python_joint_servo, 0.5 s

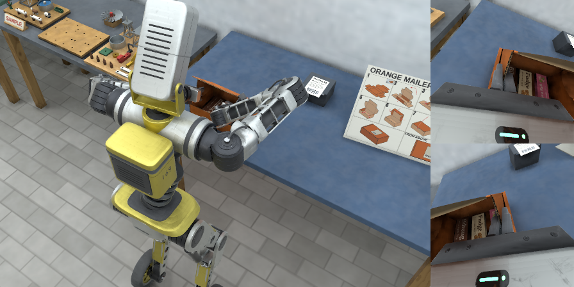R joints 97 15 -130 122 22 -90 136, 460 -77 118, 86 -7 -50, -12 -99 -6, 2. L joints 42 46 -72 128 -4 -77 81, 473 144 118, 87 -3 -50, 0 -100 7, 2. Torso joints 416. Base. Camera -628 -593 1285, 56 34 -75, 51 -86 -1
right.servo_j([1.696, 0.269, -2.265, 2.137, 0.384, -1.577, 2.373])
right.gripper.move(0.002)
left.servo_j([0.732, 0.809, -1.249, 2.233, -0.072, -1.350, 1.419])
left.gripper.move(0.002)
torso.move(0.416)
base.move(0.000, 0.000, 0.000)

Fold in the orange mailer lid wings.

right.servo_j([1.628, 0.272, -2.303, 2.140, 0.245, -1.643, 2.306])
right.gripper.move(0.000)
left.servo_j([0.701, 0.855, -1.309, 2.228, -0.212, -1.264, 1.401])
left.gripper.move(0.000)
